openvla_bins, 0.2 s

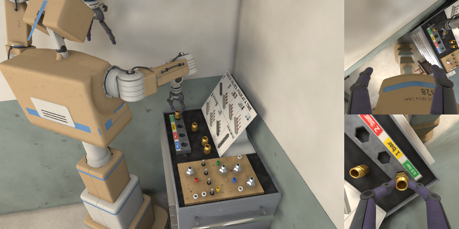R 32 -18 1397, 6 78 62, -81 -33 49, 22, tips 0 -20 146, 0 19 146. L -341 -358 1124, 6 78 63, 91 22 -36, 126, tips 0 75 146, 0 -74 147. Base. Camera 941, -6 -78 -63

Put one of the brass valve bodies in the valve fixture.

128 129 129 129 128 128 16 128 128 128 128 128 128 128 128 128 128 128 128 255 128 128 128 128 128 128 128 128 128
